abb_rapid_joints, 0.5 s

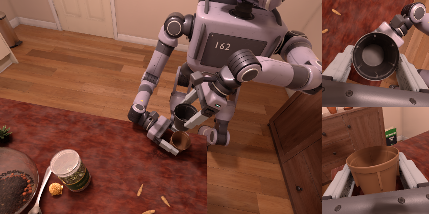R joints 10 17 1 97 -90 70 -69, 481 -148 47, 39 91 -16, 92 -39 0, 72. L joints 97 -7 -77 62 -86 77 -7, 475 -155 223, 10 -46 -88, -98 -22 0, 73. Torso joints 264. Camera 834 -221 647, -65 -3 -76, -16 98 9
T_ROB_R: MoveAbsJ [10.1,16.6,0.9,96.5,-89.6,70.1,-68.6], vmax, fine, tool0;
T_ROB_R: g_MoveTo 72.0;
T_ROB_L: MoveAbsJ [97.2,-7.0,-76.6,62.2,-85.9,76.8,-7.0], vmax, fine, tool0;
T_ROB_L: g_MoveTo 73.5;
Set_torso [263.8];

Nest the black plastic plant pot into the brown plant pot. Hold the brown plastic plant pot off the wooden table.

T_ROB_R: MoveAbsJ [10.1,16.6,0.8,96.6,-89.7,70.2,-68.5], vmax, fine, tool0;
T_ROB_R: g_MoveTo 87.6;
T_ROB_L: g_MoveTo 63.6;
